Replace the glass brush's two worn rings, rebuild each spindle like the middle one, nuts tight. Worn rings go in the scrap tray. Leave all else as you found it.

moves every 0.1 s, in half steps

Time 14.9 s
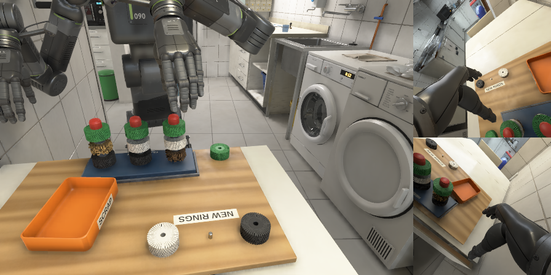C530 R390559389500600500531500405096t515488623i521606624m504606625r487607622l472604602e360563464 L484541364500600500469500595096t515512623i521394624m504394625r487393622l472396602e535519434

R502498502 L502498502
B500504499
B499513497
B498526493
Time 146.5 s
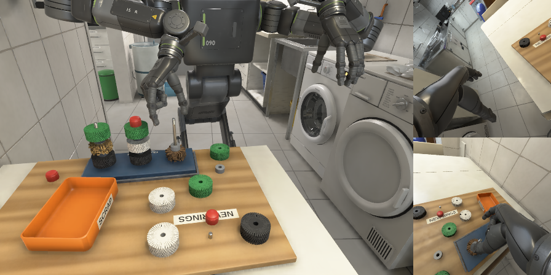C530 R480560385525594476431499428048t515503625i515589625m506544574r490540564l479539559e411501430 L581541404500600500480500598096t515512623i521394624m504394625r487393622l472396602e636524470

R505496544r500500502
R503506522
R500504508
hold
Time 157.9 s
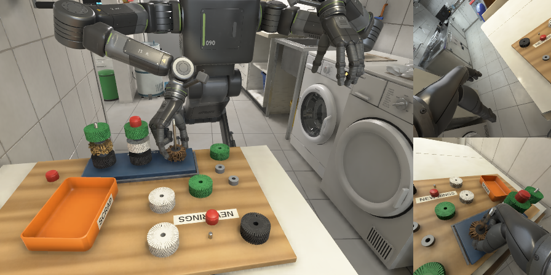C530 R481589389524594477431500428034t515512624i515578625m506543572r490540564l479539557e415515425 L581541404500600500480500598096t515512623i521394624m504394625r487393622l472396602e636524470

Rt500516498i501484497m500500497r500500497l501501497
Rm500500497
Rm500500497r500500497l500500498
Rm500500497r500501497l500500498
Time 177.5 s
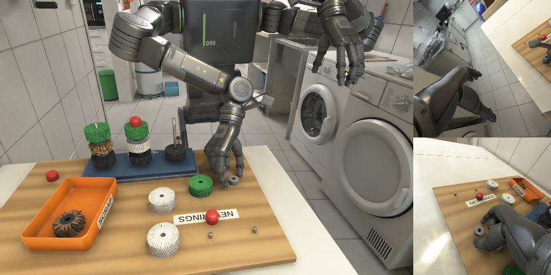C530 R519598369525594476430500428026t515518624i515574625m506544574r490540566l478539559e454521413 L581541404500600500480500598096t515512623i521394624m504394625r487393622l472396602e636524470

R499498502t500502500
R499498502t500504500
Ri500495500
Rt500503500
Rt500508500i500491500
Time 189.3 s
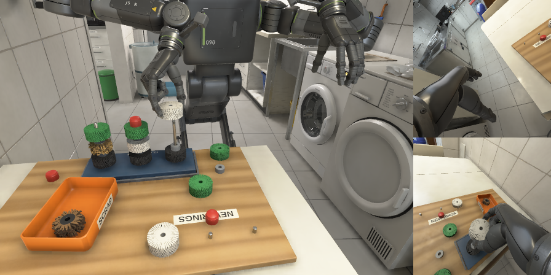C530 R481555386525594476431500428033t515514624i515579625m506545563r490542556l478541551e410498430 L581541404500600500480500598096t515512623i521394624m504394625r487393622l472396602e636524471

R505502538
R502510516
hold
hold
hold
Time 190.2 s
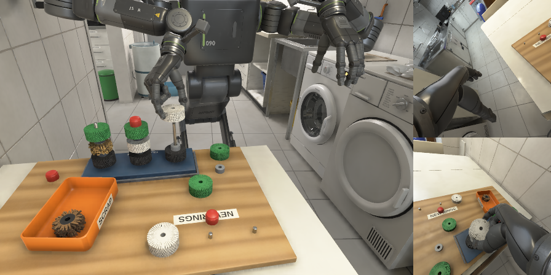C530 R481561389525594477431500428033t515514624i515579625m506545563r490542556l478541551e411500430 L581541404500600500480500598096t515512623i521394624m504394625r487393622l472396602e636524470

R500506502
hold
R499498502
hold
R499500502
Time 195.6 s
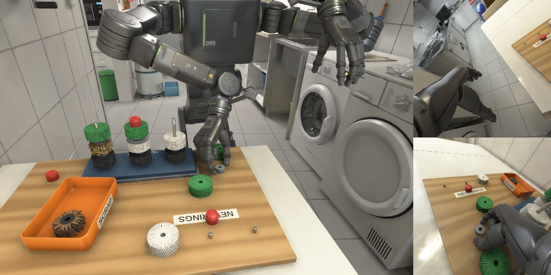C530 R511598381525594476431500428022t515520624i515571626m506543574r490540566l479539560e447519413 L581541404500600500480500598096t515512623i521394624m504394625r487393622l472396602e636524470

Rt500512500i500488500
Rt500511500i500494500
Rt500502499i500496498
Rt501506497i502490496m500500498r500501498l500500498
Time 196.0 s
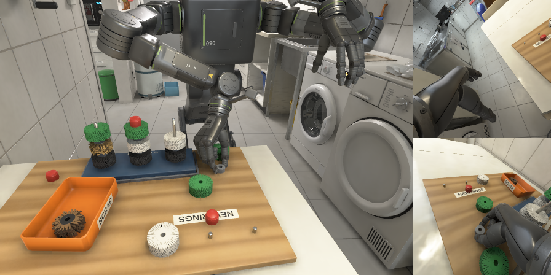C530 R512598381525594476431500428011t515528625i515564626m506543574r490540566l479539560e447519413 L581541404500600500480500598096t515512623i521394624m504394625r487393622l472396602e636524470

Rt501511496i502484495m500500497r500500497l501500497
Rt501515496i502486496r500500497
Rm500500497r500500497l501501497
Rt502515496m500500497r500500497
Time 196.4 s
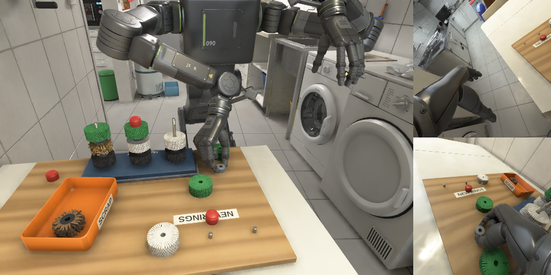C530 R511598381525594476431500428011t515527624i515562625m506544571r490540563l479539557e447519413 L581541404500600500480500598096t515512623i521394624m504394625r487393622l472396602e636524470

Rm500500497r500500497l500500498
Rm500500497r500500497l500500498
R498494500
R498476500m500500497r500501497l500501498
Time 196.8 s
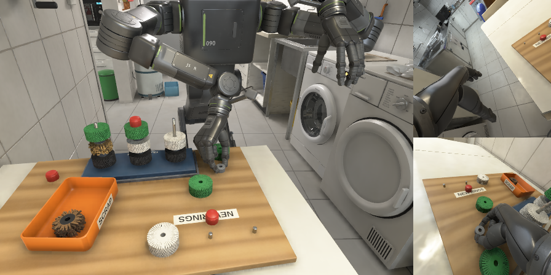C530 R511598381525594476431500428011t515527624i515562625m506544568r490540559l479540554e447519413 L581541404500600500480500598096t515512623i521394624m504394625r487393622l472396602e636524470

R499454502
R499430502m500500497l500501498
R496412501t501514496m500500497r499501499e486448503
R486404503e473440507
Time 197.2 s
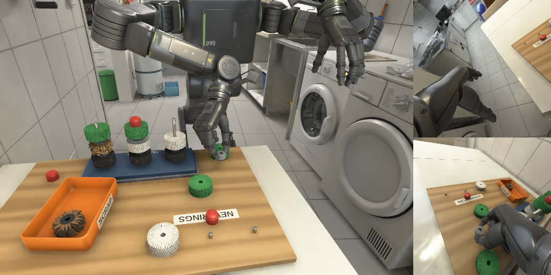C530 R511585381525594476431500428011t515527624i515562625m507544564r490541557l478541552e444512414 L581541404500600500480500598096t515512623i521394624m504394625r487393622l472396602e636524470

R475404506e462444512
R453414512m500501499r500502499l500501499e445452518
R438422516e435456527
R422436520e418466535
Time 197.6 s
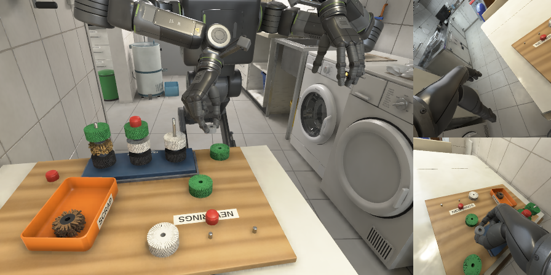C530 R503567383525594476431500428011t515527624i515562625m507545563r490543556l478542551e433501418 L581541404500600500480500598096t515512623i521394624m504394625r487393622l472396602e636524470

R414446520e410474543
R411460522e411486547
R419462521e418490552
R442484515e441502537
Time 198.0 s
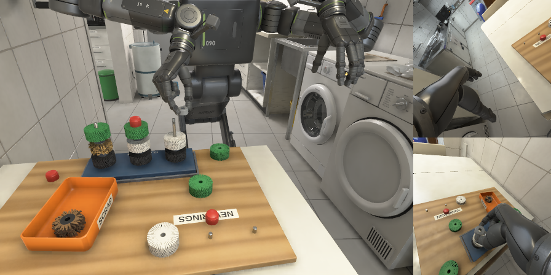C530 R485557387525594476431500428011t515527624i515562625m507545563r490543556l478542551e414497428 L581541404500600500480500598096t515512623i521394624m504394625r487393622l472396602e636524470

R465506509e470510520
R486512503e489508507
Re498502500
hold
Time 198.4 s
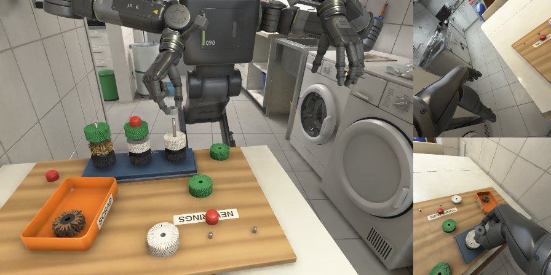C530 R480558388525594477431500428011t515527624i515562625m507545563r490543556l478542551e410499430 L581541404500600500480500598096t515512623i521394624m504394625r487393622l472396602e636524470

hold
hold
hold
R501510504
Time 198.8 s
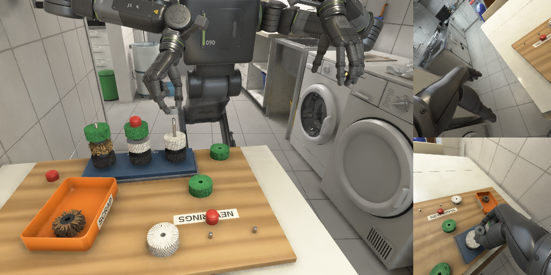C530 R480558388525594476431500428011t515527624i515562625m507545563r490543556l478542551e410498430 L581541404500600500480500598096t515512623i521394624m504394625r487393622l472396602e636524470

R501522504
R500522502
R499514502
R499506502
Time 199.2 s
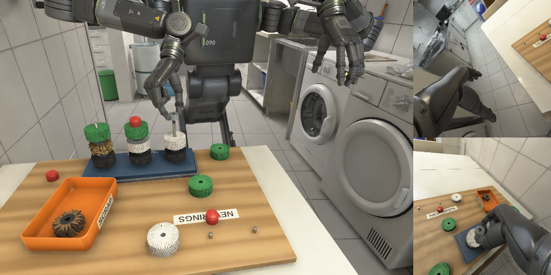C530 R480562388525594476431500428011t515527624i515562625m507545563r490543556l478542551e410501430 L581541404500600500480500598096t515512623i521394624m504394625r487393622l472396602e636524470

hold
hold
R500514502
R500532502
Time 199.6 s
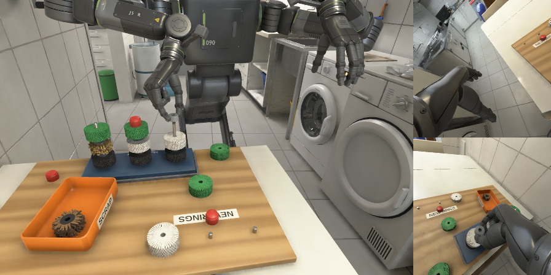C530 R480564389525594476431500428011t515527624i515562625m507545563r490543556l478542551e411502429 L581541404500600500480500598096t515512623i521394624m504394625r487393622l472396602e636524470

R500546502e508518492
R500548502e508520492
R499538502e507518494
R499526502e505512495
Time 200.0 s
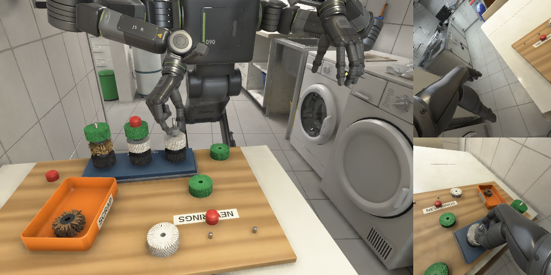C530 R480574389525594477431500428011t515527624i515562625m507545563r490543556l478542551e412506428 L581541404500600500480500598096t515512623i521394624m504394625r487393622l472396602e636524471

R500508502
hold
hold
hold
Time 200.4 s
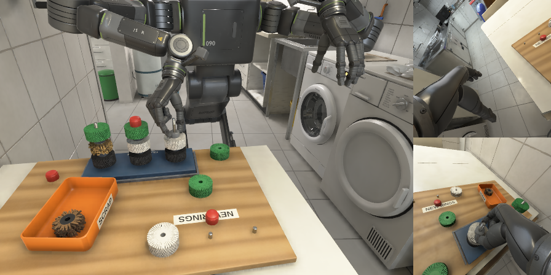C530 R481575389525594476431500428011t515527624i515562625m507545563r490543556l478542551e412506427 L581541404500600500480500598096t515512623i521394624m504394625r487393622l472396602e636524470

Rt501511498i502490497
R500496502t500504499i500497499
R500494502t500499500i500501500
R500488500t500499500i500501500
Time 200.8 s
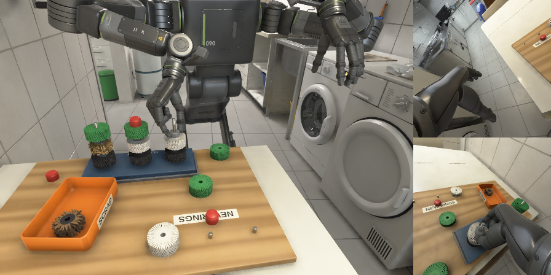C530 R481574389525594476431500428014t515526624i515564626m507545563r490543556l478542551e412506427 L581541404500600500480500598096t515512623i521394624m504394625r487393622l472396602e636524470

R498474500t500498500i500501500
R499454502t500498500i500502500
R500430502t500495500i500507500m500500502r500499501l500499501
R505422495t500490500i500512500r500499502e500460506
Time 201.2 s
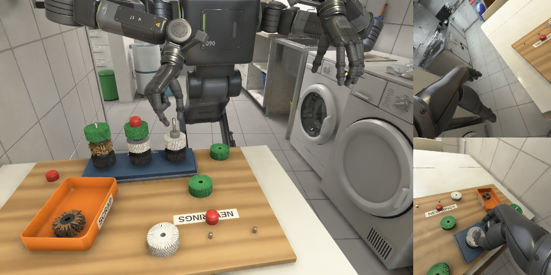C530 R481564388525594476431500428020t515522624i515568626m507545564r490542556l478542551e411502429 L581541404500600500480500598096t515512623i521394624m504394625r487393622l472396602e636524470

R523460469t500485500i500516500m500498507r500498506l501498505
R540508445t500483500i500517500m500498508r500499504l501499504
R549542432t500486500i500514500m500499507l501499506
R550550430t500493500m500501505r500498503l500499504
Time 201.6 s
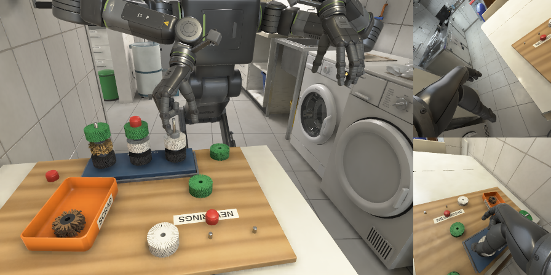C530 R487565379525594477431500428045t515505624i515587626m507543571r490541561l479540556e418501424 L581541404500600500480500598096t515512623i521394624m504394625r487393622l472396602e636524470

R548554430r500498503e565528463
R545554435r500499503l500500502e564524469
R536562448r500500502
R526570463
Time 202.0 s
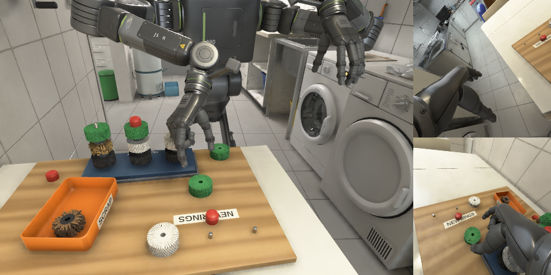C530 R498579364525594477431500428049t515503624i515590626m507544574r490539565l478539559e431507417 L581541404500600500480500598096t515512623i521394624m504394625r487393622l472396602e636523471

R512566481r500501501
R504544493r500501501
R500520500
hold
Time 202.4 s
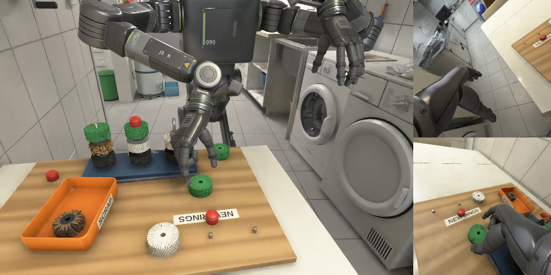C530 R499587362525594477431500428049t515503624i515590626m507544574r490540566l478539560e435514416 L581541404500600500480500598096t515512623i521394624m504394625r487393622l472396602e636524471

hold
hold
hold
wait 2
R497520503t500501500e505508497
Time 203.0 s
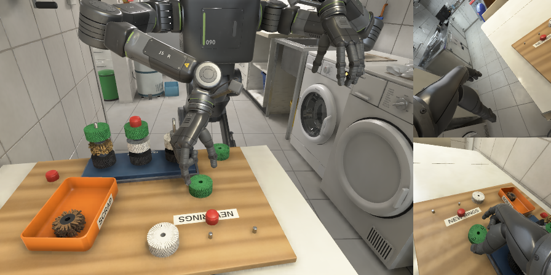C530 R499587362525594476431500428049t515503624i515590626m507544574r490540566l478539560e435514416 L581541404500600500480500598096t515512623i521394624m504394625r487393622l472396602e636524471

R497542503t500506500i500496500m500500499r500500499l501500499e509520496
R497548503t500502500i500500499m499500500r500500501l501500500e510526498
R498532500t500503500i500498500r499500500e506518500
R499518502t500499500i500501500m500500501r500500501
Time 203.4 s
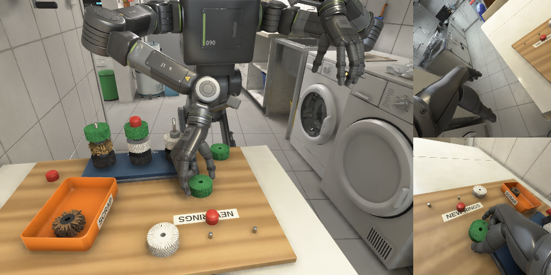C530 R498596362525594476431500428045t515506624i515588625m506544574r490540566l479539559e437518416 L581541404500600500480500598096t515512623i521394624m504394625r487393622l472396602e636524470

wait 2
Rt500499500
Rt500502500i500498500
Rt500508500i500492500
Rt500511500i500489500
Rt500511500i500489500
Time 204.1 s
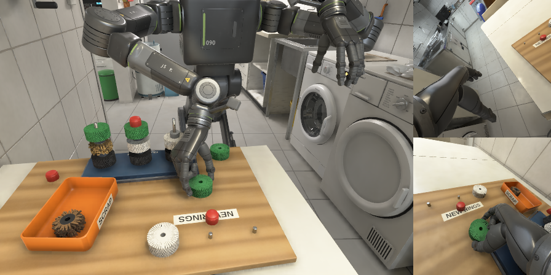C530 R498597362525594476431500428036t515512625i515581626m506544575r490540566l479539560e437518416 L581541404500600500480500598096t515512623i521394624m504394625r487393622l472396602e636524470

Rt500502500i500498500m500500499r500500499
Rt501506499i501493499m500500497r500500498l500500498
Rt501512498i501488498r500500497
Rt501513498i501487498m500500497r500500497l500500497
Rt500516498i501485498m500500497r500500497
